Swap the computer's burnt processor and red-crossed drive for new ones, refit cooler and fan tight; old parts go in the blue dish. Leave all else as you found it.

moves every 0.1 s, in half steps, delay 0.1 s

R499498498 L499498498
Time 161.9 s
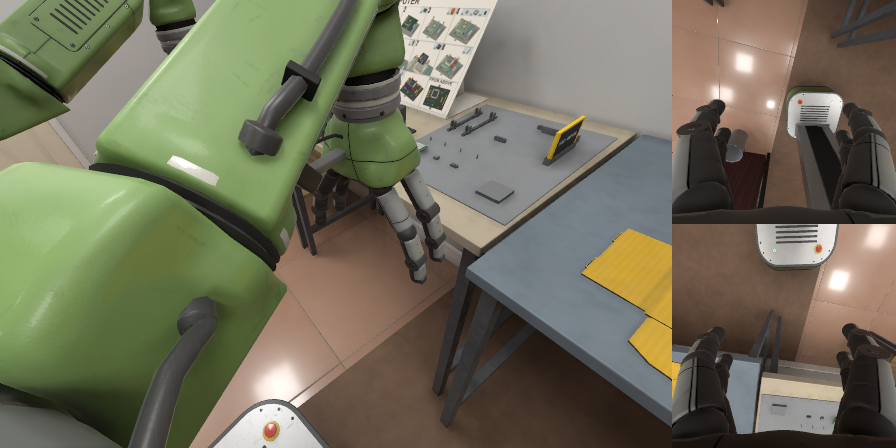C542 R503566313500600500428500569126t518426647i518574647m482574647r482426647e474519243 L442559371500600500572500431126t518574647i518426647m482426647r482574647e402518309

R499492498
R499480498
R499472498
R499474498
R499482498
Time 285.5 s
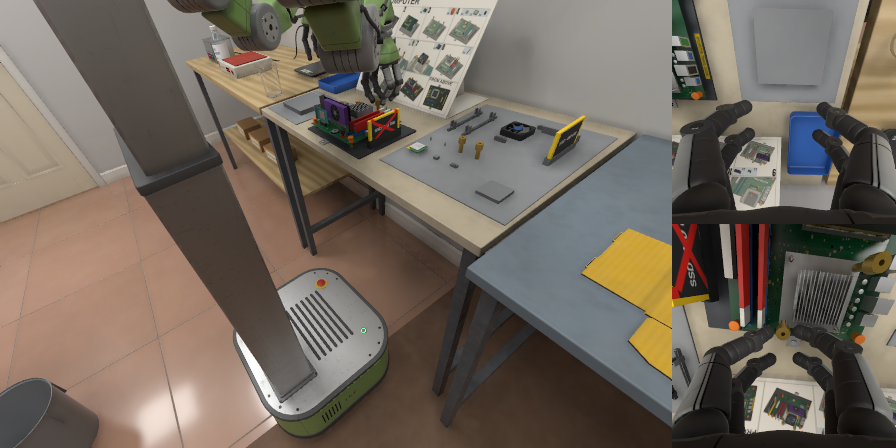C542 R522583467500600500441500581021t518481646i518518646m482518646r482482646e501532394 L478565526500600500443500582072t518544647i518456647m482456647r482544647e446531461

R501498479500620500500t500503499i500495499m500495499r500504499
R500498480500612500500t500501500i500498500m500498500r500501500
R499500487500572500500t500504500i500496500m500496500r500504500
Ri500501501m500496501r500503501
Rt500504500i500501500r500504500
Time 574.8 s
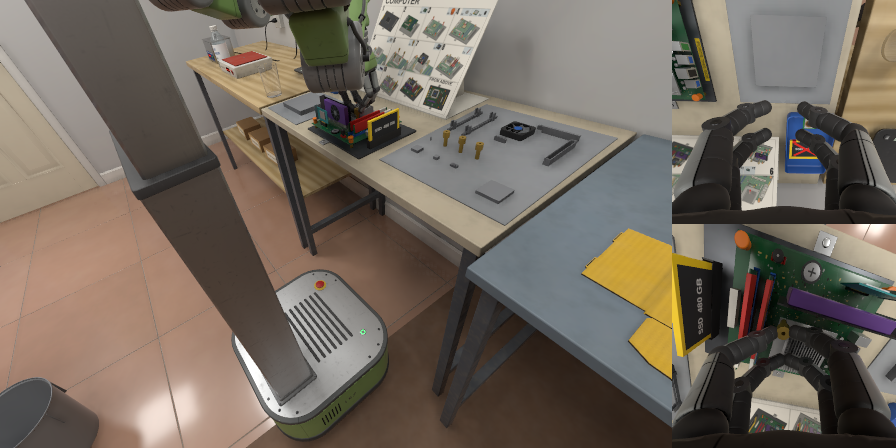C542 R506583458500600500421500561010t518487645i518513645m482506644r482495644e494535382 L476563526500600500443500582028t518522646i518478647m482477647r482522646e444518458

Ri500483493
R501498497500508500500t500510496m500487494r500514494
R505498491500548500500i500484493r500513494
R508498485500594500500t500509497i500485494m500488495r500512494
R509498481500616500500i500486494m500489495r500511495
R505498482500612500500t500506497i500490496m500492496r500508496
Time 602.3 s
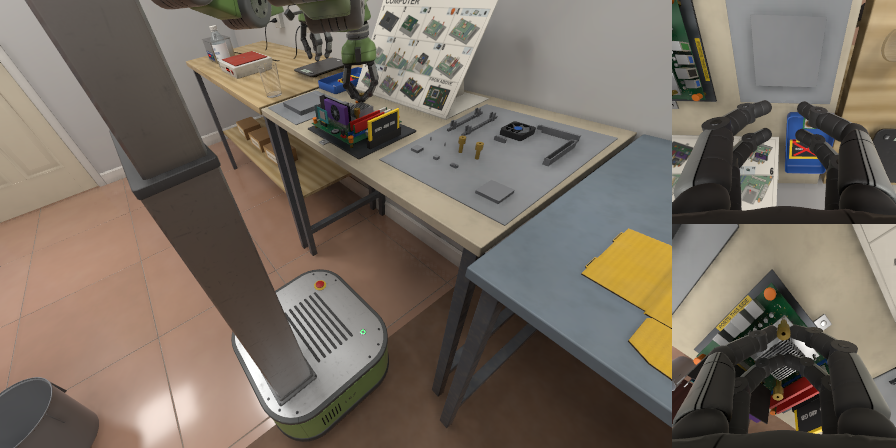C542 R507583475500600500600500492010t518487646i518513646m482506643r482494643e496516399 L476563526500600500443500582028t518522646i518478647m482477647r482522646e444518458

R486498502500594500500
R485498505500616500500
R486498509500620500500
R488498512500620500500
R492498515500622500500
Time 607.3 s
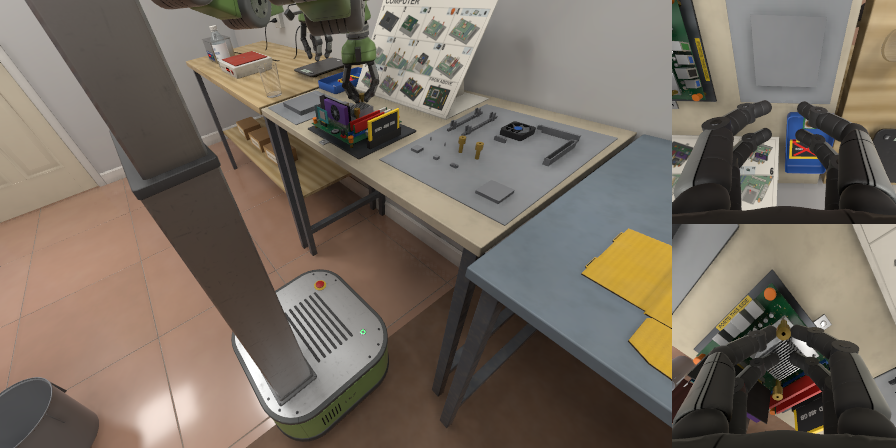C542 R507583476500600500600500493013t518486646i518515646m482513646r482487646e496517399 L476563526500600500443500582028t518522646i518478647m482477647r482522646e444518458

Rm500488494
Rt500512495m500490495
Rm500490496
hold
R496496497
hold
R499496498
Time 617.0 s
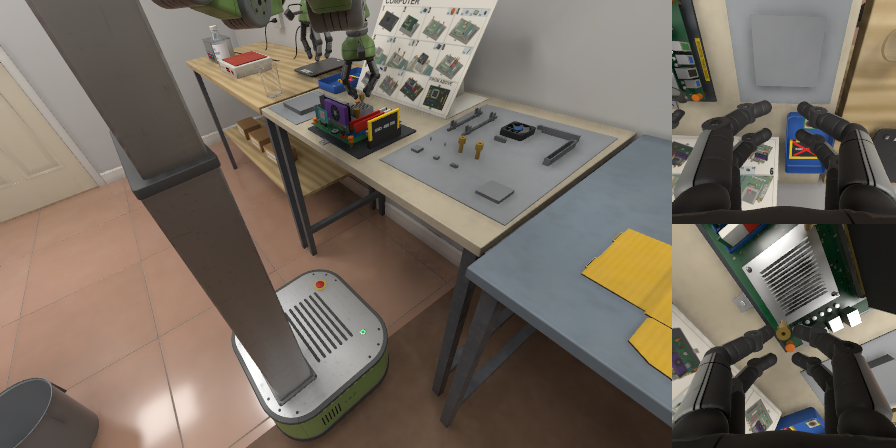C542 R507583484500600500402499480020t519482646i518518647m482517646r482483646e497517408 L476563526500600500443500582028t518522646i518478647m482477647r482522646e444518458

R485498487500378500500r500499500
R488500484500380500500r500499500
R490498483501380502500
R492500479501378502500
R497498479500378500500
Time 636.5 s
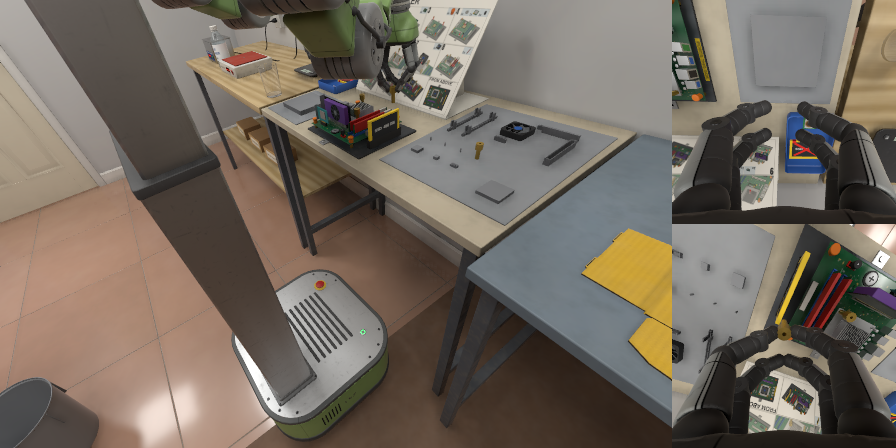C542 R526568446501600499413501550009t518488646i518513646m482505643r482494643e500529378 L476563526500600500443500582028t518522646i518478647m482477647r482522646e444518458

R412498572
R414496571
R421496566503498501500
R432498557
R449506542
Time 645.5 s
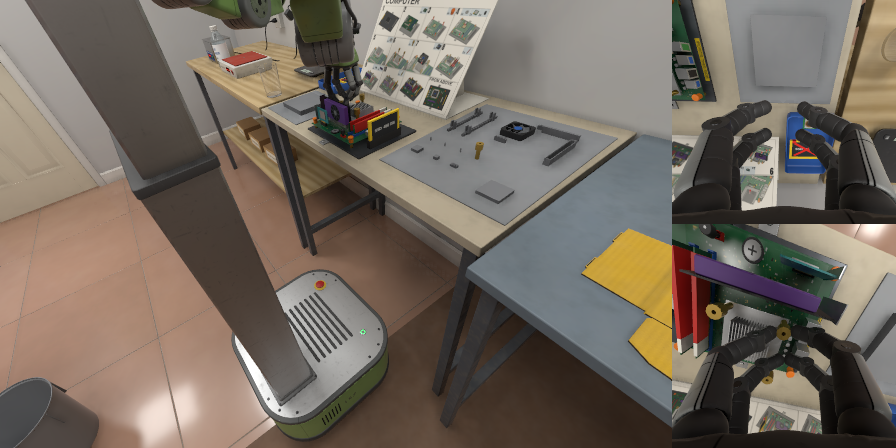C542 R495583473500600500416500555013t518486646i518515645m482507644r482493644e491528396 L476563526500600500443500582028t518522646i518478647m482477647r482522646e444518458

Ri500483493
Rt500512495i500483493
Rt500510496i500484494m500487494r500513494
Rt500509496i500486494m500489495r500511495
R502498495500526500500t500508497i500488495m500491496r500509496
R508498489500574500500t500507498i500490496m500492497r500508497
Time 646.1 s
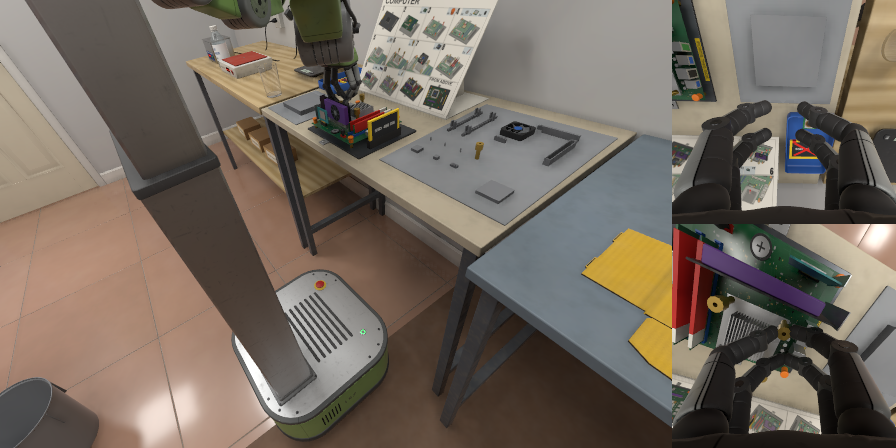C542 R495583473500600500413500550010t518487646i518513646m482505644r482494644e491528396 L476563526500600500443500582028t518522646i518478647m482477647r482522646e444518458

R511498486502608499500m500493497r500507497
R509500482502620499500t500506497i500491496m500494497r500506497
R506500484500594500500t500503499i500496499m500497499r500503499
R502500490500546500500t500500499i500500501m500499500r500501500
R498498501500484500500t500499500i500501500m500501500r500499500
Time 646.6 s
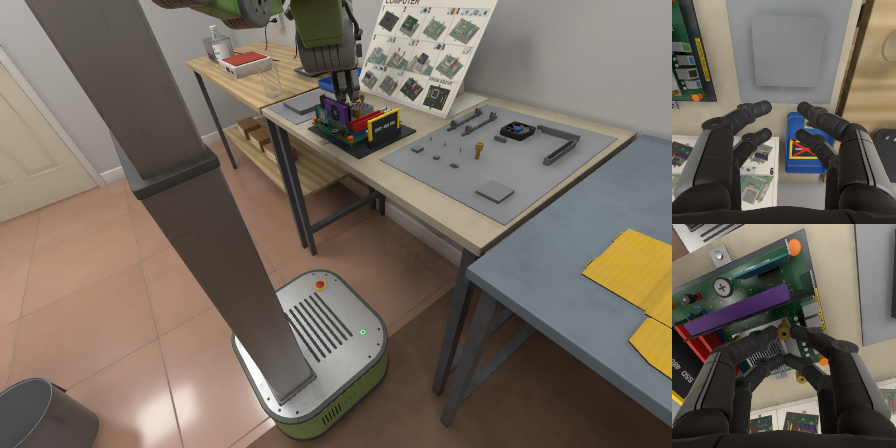C542 R497583470500600500478500598011t518487646i518514646m482506645r482494645e492530394 L476563526500600500443500582028t518522646i518478647m482477647r482522646e444518458

R495500509500426500500t500498500m500501500r500499500
R491498513500392500500t500499500r500500499
R488498512500380500500i500501500r500499500
R490498507500406500500t500504499i500494499m500496499r500504499
R494498501501454502500t500509497i500487496m500491496r500509496
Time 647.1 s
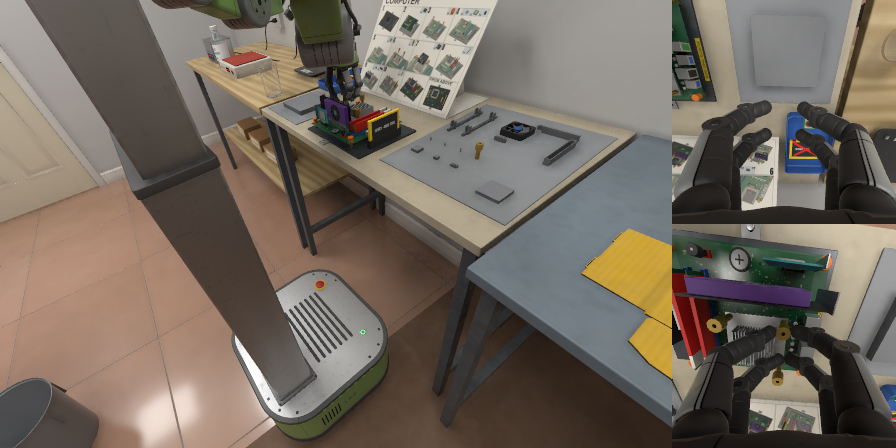C542 R495583473500600500425500566015t518485646i518515646m482508645r482492645e491528396 L476563526500600500443500582028t518522646i518478647m482477647r482522646e444518458

R502498495500516500500t500513495i500481492m500483492r500517492
R508498489500574500500i500484493m500485493r500515493
R510498484502608499500t500511496i500485494m500487494r500513494
R509498481502620499500t500509497i500488495m500489496r500511496
R506498484500594500500t500504499i500494498m500494498r500506498
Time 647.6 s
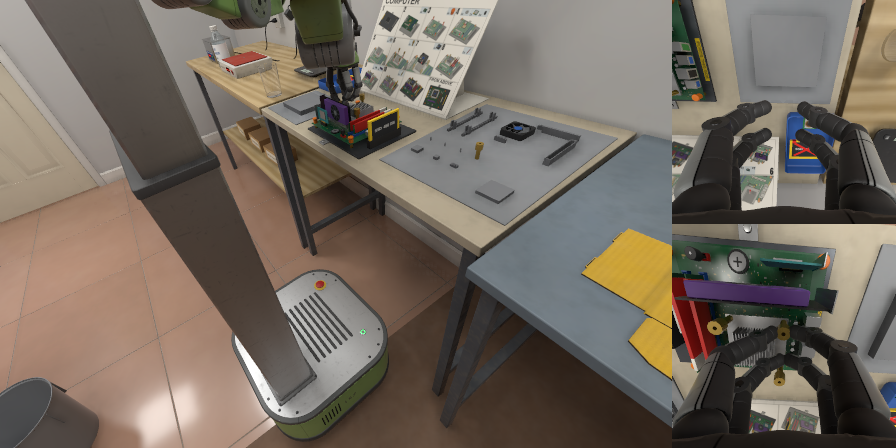C542 R496583472500600500444500583010t518487646i518513646m482505645r482494645e492529395 L476563526500600500443500582028t518522646i518478647m482477647r482522646e444518458

R502498490500546500500t500500499i500499500m500500499r500500499
R498498501500486500500t500499499i500500499m500501499r500499499
R495500509500428500500t500498499i500501499m500501499r500499499
R493500512500392500500t500501500i500499500m500499500r500501500
R490498511500378500500t500500501i500499500m500499500r500501500
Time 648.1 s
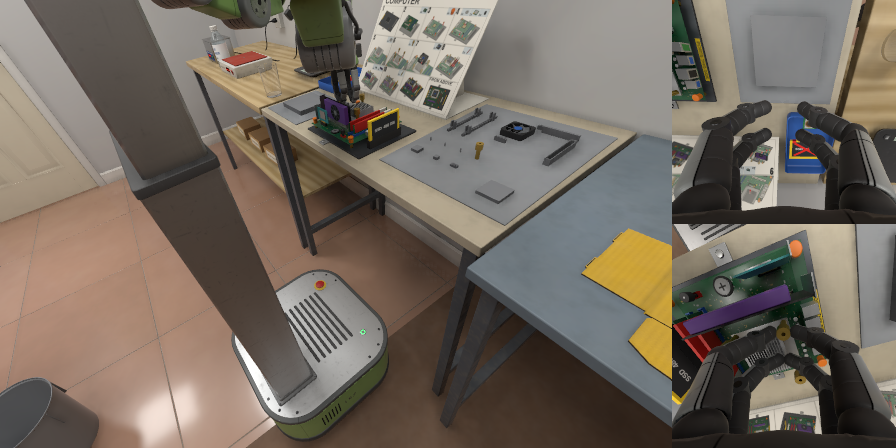C542 R496583471500600500461500592014t518485646i518515646m482507645r482492645e492529394 L476563526500600500443500582028t518522646i518478647m482477647r482522646e444518458

R488498508500406500500t500502499i500495498m500497499r500502499
R494498501500454500500t500507497i500487495m500490496r500509496
R502498495500514500500t500512494i500482492m500484492r500515492
R508498489500572500500t500511495i500484493
R511498486500608500500t500511496i500484493r500515493
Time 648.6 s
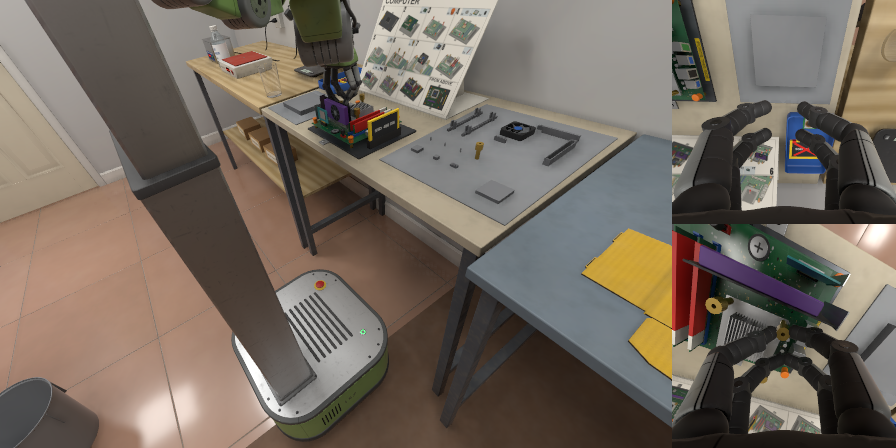C542 R495583473500600500417500555010t518486645i518512645m482505644r482494644e491528396 L476563526500600500443500582028t518522646i518478647m482477647r482522646e444518458

R509498482502620499500
R506498484502594499500t500506498i500492497m500493497r500507497
R502498490500546500500t500500499i500500501m500499500r500500499
R499498498500486500500t500499500i500501500m500501500r500499500
R497498508500428500500t500498500i500501500m500501500r500499500
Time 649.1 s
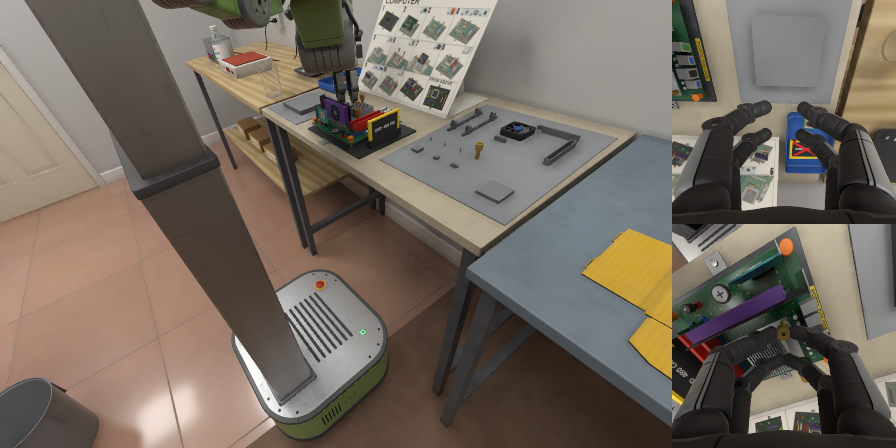C542 R497583470500600500483500598011t518486645i518513646m482506645r482493644e492530394 L476563526500600500443500582028t518522646i518478647m482477647r482522646e444518458

R493498512500392500500t500500499i500499499m500500499r500501500
R488498512500380500500
R487498506500406500500t501501500i500497499m500499500r500500501
R494498501500454500500t501505499i500490497m500492498r500507498
R502498495500514500500t500510496i500484493m500485493r500514493
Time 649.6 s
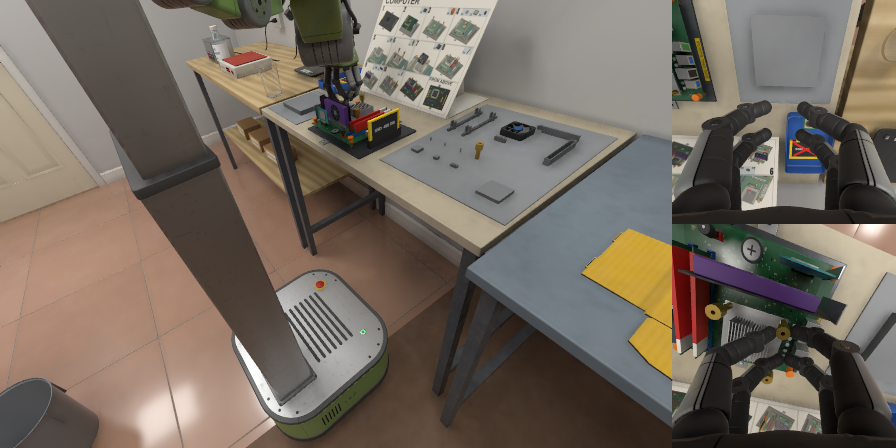C542 R495583473500600500416500555014t518485645i518514646m482507645r482492645e491528396 L476563526500600500443500582028t518522646i518478647m482477647r482522646e444518458

R508500489500572500500t500511496i500483493m500485492r500515492
R512500483500608500500t500511496i500483493m500485493
R511498481500620500500m500485493
R506498484500594500500t500505498i500491497m500492497r500508497
R502500490500546500500t500499500i500499500m500500499r500501500
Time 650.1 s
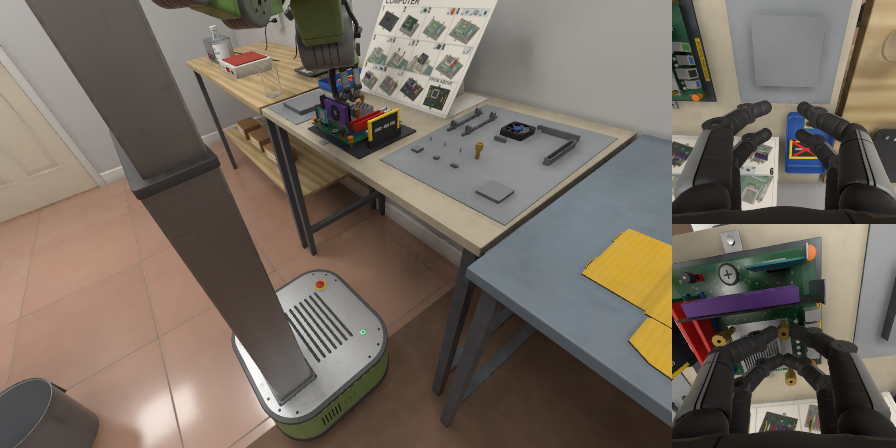C542 R496583471500600500463500593010t518487645i518513645m482504644r482494644e492529394 L476563526500600500443500582028t518522646i518478647m482477647r482522646e444518458

R499500498500486500500t500499500i500501500m500501500r500499500
R495498509500428500500t500498500m500501500r500499500
R493498512500392500500t500500499i500498499m500499499r500501499
R488498512502380499500i500498499r500501499
R488498508502406499500t500501501i500496499m500499500r500502500
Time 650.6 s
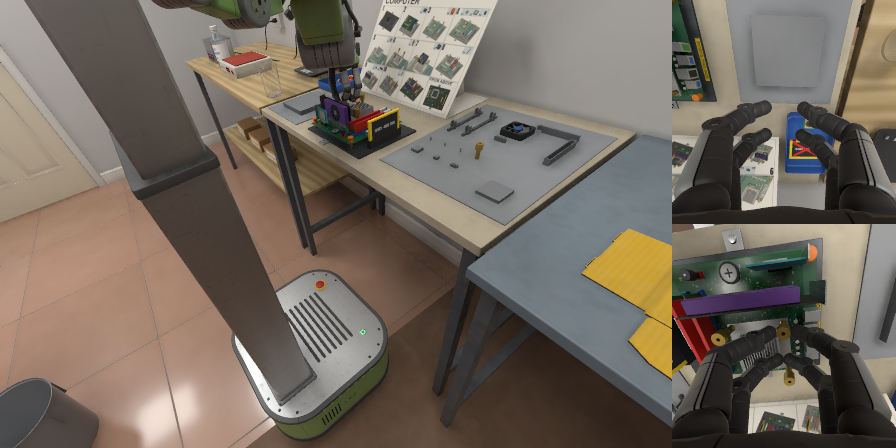C542 R496583472500600500442500581014t518485645i518515646m482506645r482492645e492528395 L476563526500600500443500582028t518522646i518478647m482477647r482522646e444518458

R494498501500454500500t500506499i500489496m500492497r500509497
R499498498500488500500t500511496i500483493m500485493r500516493
Rt500511495m500484492r500516492
Rt500511495i500482492m500484492r500516492
Rt500511496
hold
R504498494500526500500i500483493
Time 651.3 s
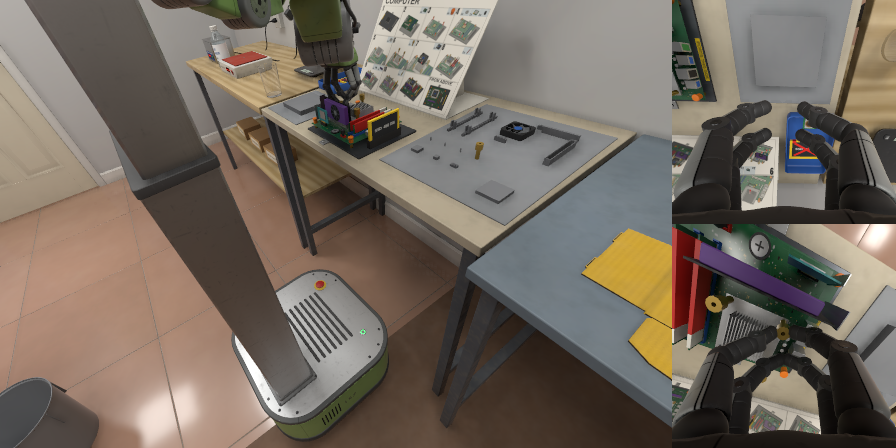C542 R494583474500600500413500550010t518487645i518512645m482505644r482494645e491527396 L476563526500600500443500582028t518522646i518478647m482477647r482522646e444518458

R508498489500572500500
R510498484500608500500t500510496m500485493r500515493
R509498481500620500500t500509496i500484494m500486494r500514494
R505500482500594500500t500505498i500492497m500493497r500507497
R502500490500546500500t501500500i500499500m500500499r500501500
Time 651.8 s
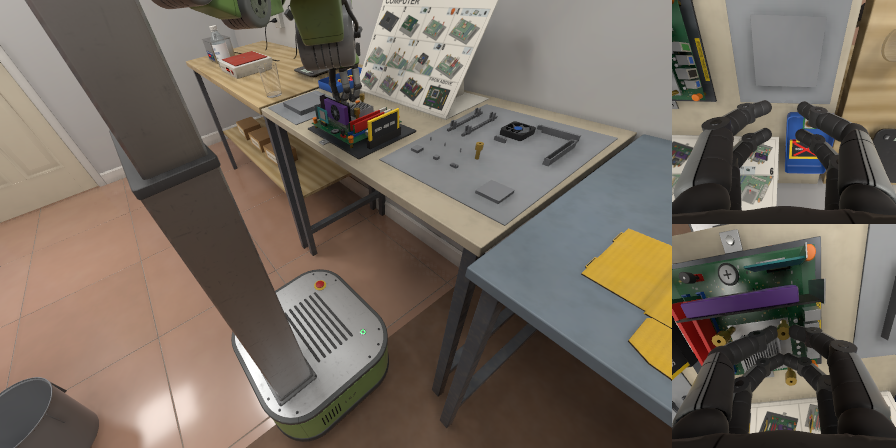C542 R496583471500600500464500593010t518487645i518512646m482505645r482494645e492529394 L476563526500600500443500582028t518522646i518478647m482477647r482522646e444518458

R499498498500486500500t500499500i500501500m500501500r500499500
R494498507500426500500t500498500i500501500m500501500
R493500512500390500500t499500500i500499499m500499499
R488500512500380500500t500499500i500499499m500500499r500500499
R488498508500406500500t500500501i500500501m500503501r500498501
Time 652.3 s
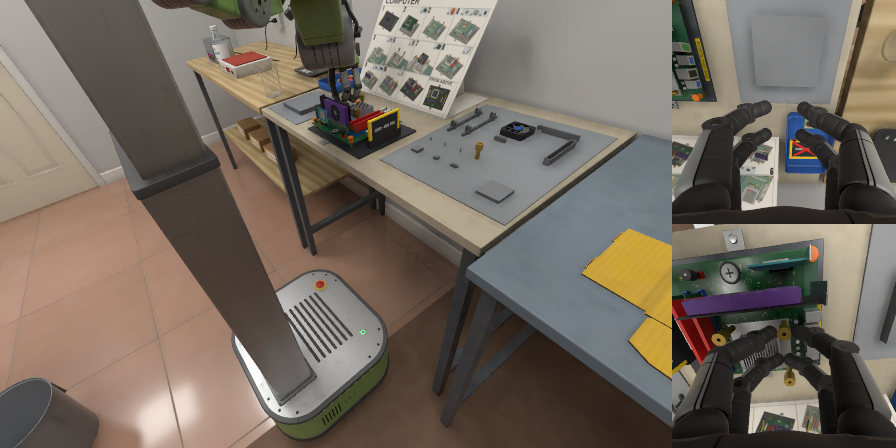C542 R496583472500600500441500581015t518485646i518515646m482507645r482492646e492528395 L476563526500600500443500582028t518522646i518478647m482477647r482522646e444518458

R494498501502454499500t500503499i500493498m500496499r500506498
R502498495502514499500t500509497i500486495m500490496r500511495
R508498489500574500500t500512495i500481491m500482492r500518491
R513498485500608500500i500483492m500484492r500516492
R511498481500620500500i500483493m500485493r500515493
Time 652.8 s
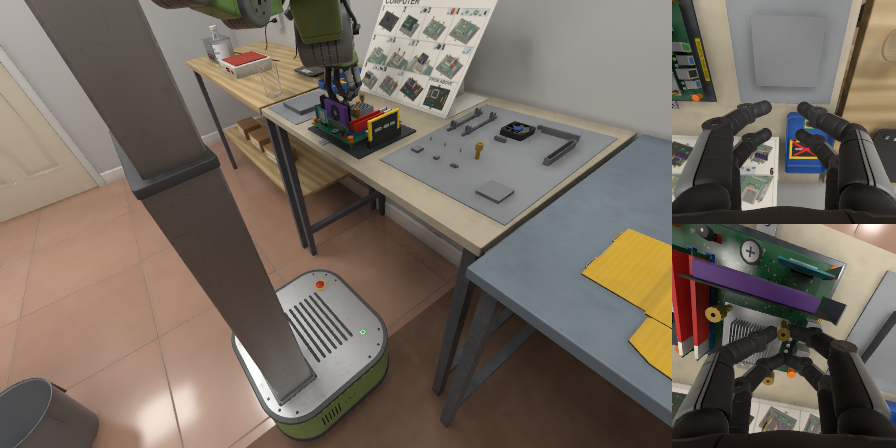C542 R495583473500600500427500569010t518487646i518513646m482505645r482494645e491528396 L476563526500600500443500582028t518522646i518478647m482477647r482522646e444518458

R506498484500594500500t500505498i500491497m500493497r500508497
R502498490500546500500t500499500i500499500m500501500r500501500
R499498498500486500500t500499500i500501500r500499500
R497498508500428500500t500498500i500501500m500501500r500498500
R493498512500392500500t500500499i500499499m500499499r500500499
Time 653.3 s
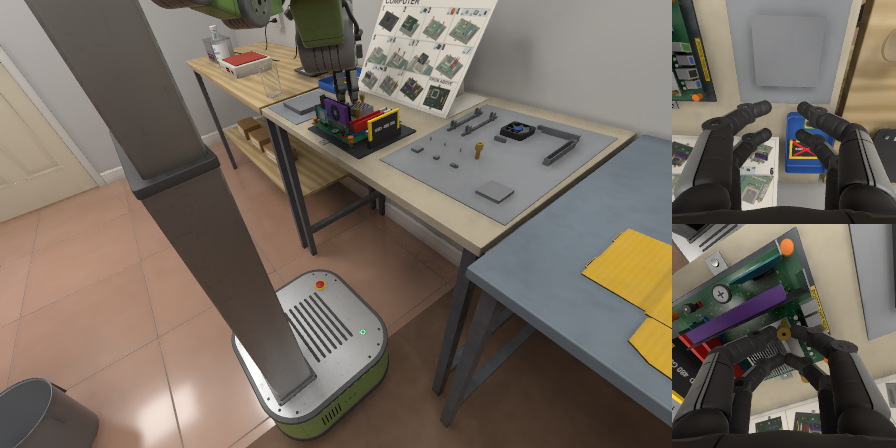C542 R497583470500600500477500597013t518486646i518515647m482507645r482493645e492530394 L476563526500600500443500582028t518522646i518478647m482477647r482522646e444518458

R488498512500380500500t500499500i500500499m500500499r500500499
R488498508501404502500t500500501m500503501r500497501
R494498501501454502500t500503500i500492498m500496499r500504499
R502498495502516499500t500508497i500485495m500490496r500511496
R508498489502574499500t500512495i500481492m500483492r500517492
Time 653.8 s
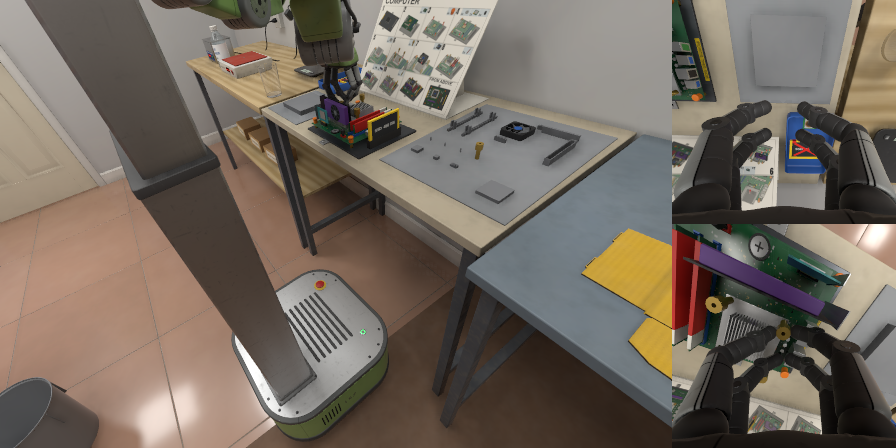C542 R494583473500600500413500550013t518485646i518514646m482508645r482492645e491527396 L476563526500600500443500582028t518522646i518478647m482477647r482522646e444518458

R510498484500608500500
R510498480500618500500r500515493
R506498484500594500500t500505498i500491497m500492497r500508497
R502498490500546500500t500499500i500499500m500501500r500501500
R499498498500486500500t500499500i500501500m500501500r500499500
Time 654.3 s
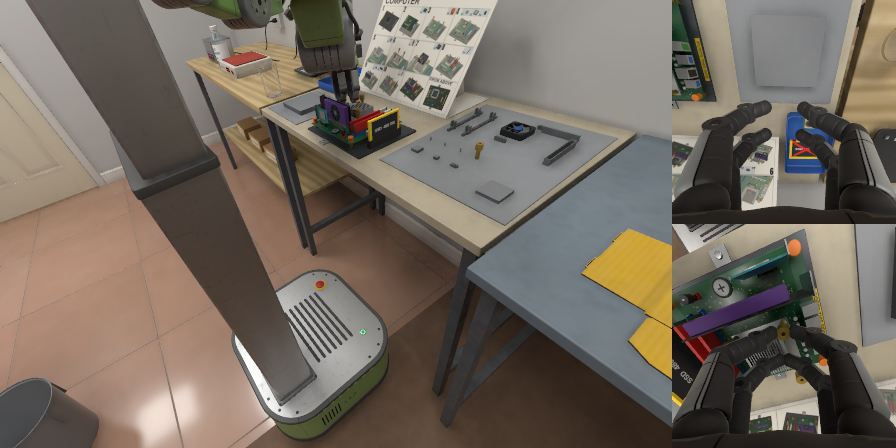C542 R497583471500600500478500598010t518487646i518512646m482505645r482494645e492530393 L476563526500600500443500582028t518522646i518478647m482477647r482522646e444518458

R497500508500428500500t500498500i500501500m500502500r500498500
R493500512500392500500t500500499i500499499m500499499r500500499
R488498512500380500500t500499500i500500499m500500499r500500499
R488498508500404500500t500503501i500501501m500505502r500495502
R494498501500454500500t500502501
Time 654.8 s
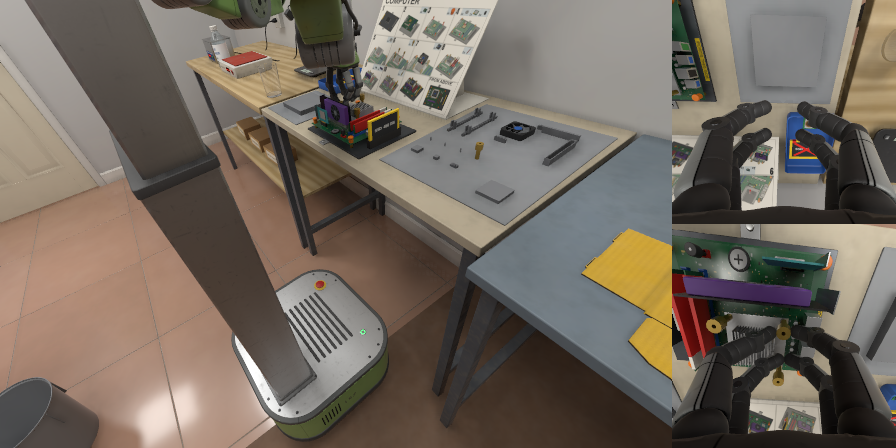C542 R495583473500600500425500567014t518485645i518515646m482507644r482492645e492528396 L476563526500600500443500582028t518522646i518478647m482477647r482522646e444518458

R502498495500514500500t501501501i500501501
R508498489500572500500t501503498i500493497m500493497r500507497
R511498486502608499500t500508496i500485494m500485494r500515494
R509498482502620499500t500510495i500483492m500484492r500517492
R506498484500594500500t500505498i500493497m500495498r500505498
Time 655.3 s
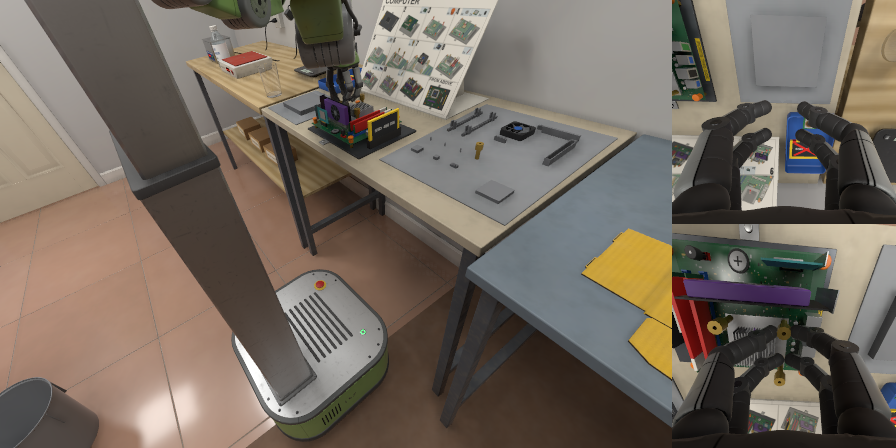C542 R496583472500600500444500583012t519486646i518514646m482506644r482494644e492529395 L476563526500600500443500582028t518522646i518478647m482477647r482522646e444518458

R502498490500548500500t500499501i500502501m500504502r500496502
R497498499500486500500t500498501i500503501m500505502r500495502
R495498509500426500500t500498500i500503500m500505501r500494501
R493498512500392500500t500499500i500501500m500503500r500497500
R488498512500380500500i500501500m500504500r500496500
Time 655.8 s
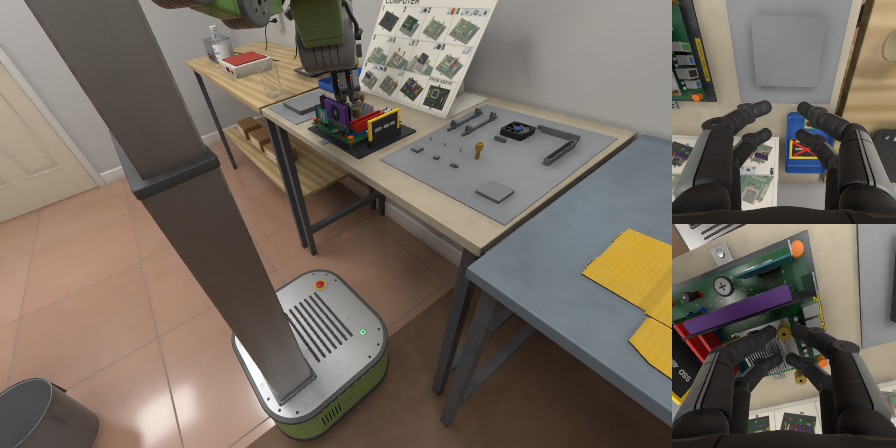C542 R496583471500600500460500592015t518485646i518516646m482510646r482490646e492529394 L476563526500600500443500582028t518522646i518478647m482477647r482522646e444518458

R488498508500406500500m500501500r500499500
R495498503500454500500t500504498i500494498m500495498r500506498
R499498498t500502500i500498500m500500501r500500501
Rt500501500i500499500m500500501r500501500
Rt500506498i500492497m500494497r500506497
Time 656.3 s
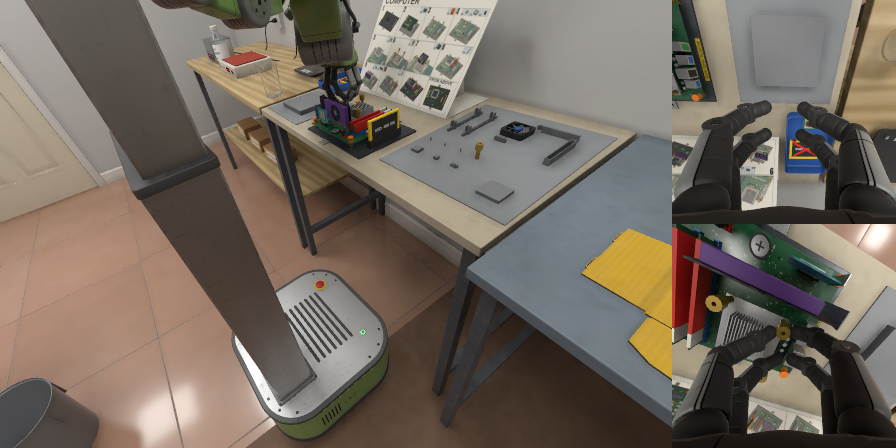C542 R494583473500600500413500550013t518485646i518514646m482510645r482490645e491527396 L476563526500600500443500582028t518522646i518478647m482477647r482522646e444518458

Rt500511495i500485493m500486493r500514493
Rt500512494i500483492m500485492r500515492
R502498495500526500500t500512495i500483493m500487494r500512494
R508498489500574500500m500488495r500512495
R510498484500608500500
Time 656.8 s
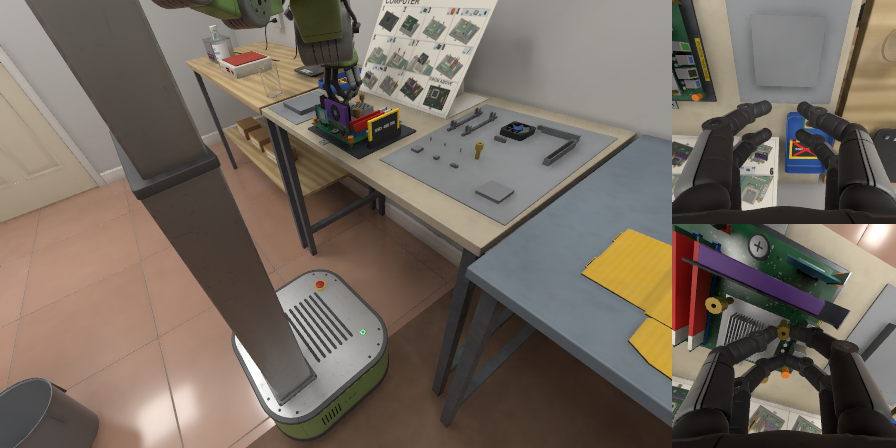C542 R495583473500600500417500556010t518487645i518513645m482506643r482495643e491527396 L476563526500600500443500582028t518522646i518478647m482477647r482522646e444518458

R509498481500620500500
R506498484500594500500t500506498i500491497m500494497r500506497
R502498490500546500500t500499500i500499500m500500499r500500499
R497498499500484500500t500499500i500501500m500501500r500499500
R495500509500428500500t500499500i500501500m500501500r500498500
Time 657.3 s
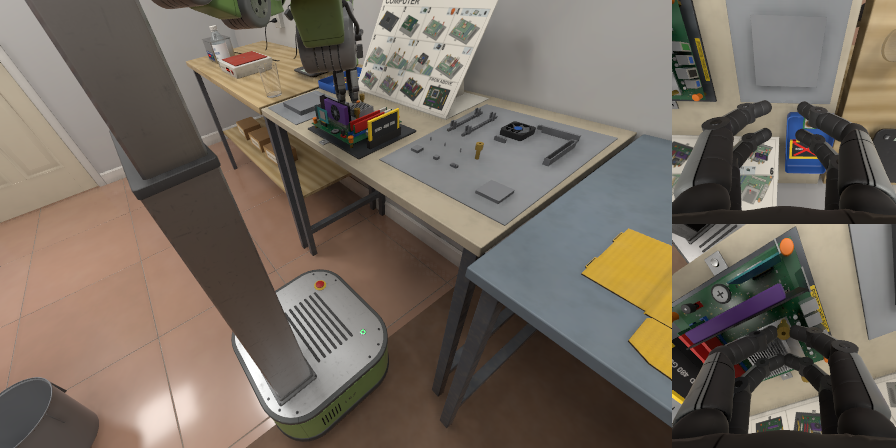C542 R497583470500600500483500599011t518486646i518514646m482506644r482494644e492530394 L476563526500600500443500582028t518522646i518478647m482477647r482522646e444518458

R493500512500392500500t500501500i500499500m500499500r500501500
R488498512502380499500t500500499m500499500r500501500
R488498508502406499500t500502499i500497499m500501501r500499501
R495498503500454500500t500507497i500489496m500494498r500505498
R503496496500514500500t500512495i500483492m500487494r500513494
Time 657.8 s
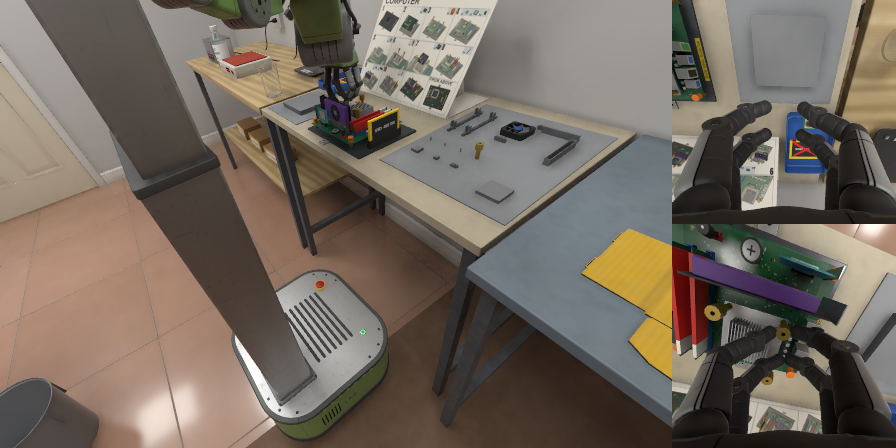C542 R495583473500600500416500555013t518485646i518514646m482508644r482492644e491528396 L476563526500600500443500582028t518522646i518478647m482477647r482522646e444518458

R508498489500572500500t500512495i500483492m500486493r500513493
R510498484500608500500r500513494
R509498482500620500500t500512496i500483493
R506498484500594500500t500506498i500491497m500494497r500506497
R502496490500546500500t500500499i500499500m500499500r500499500
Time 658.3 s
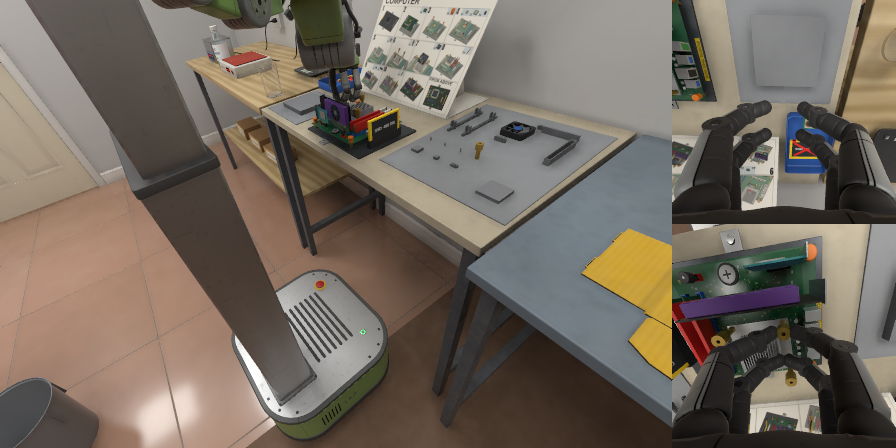C542 R496583471500600500463500593010t518487645i518513645m482505644r482494644e492529394 L476563526500600500443500582028t518522646i518478647m482477647r482522646e444518458

R499498498500486500500t500499500i500501500m500501500
R495498509500428500500t500498500i500501500m500502500r500499500
R491498513500392500500t500500499i500499499m500500499r500501500
R488498512500380500500t500500499m500499500
R490498507501406502500t500499501i500499500m500504502r500496502
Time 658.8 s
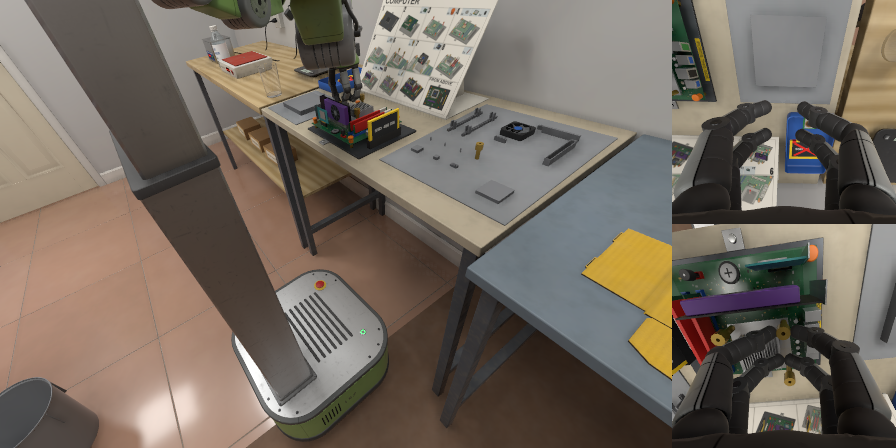C542 R496583472500600500442500581014t518485645i518515646m482507644r482492644e492528395 L476563526500600500443500582028t518522646i518478647m482477647r482522646e444518458

R494498501503454501500t500504500i500493498m500497500r500503500
R502498495502514499500t500509497i500486494m500490495r500511495
R508500489500572500500t500512495i500482492m500485492r500516492
R512500483500608500500r500513493
R509498481500620500500t500511496i500482493m500487494r500513494
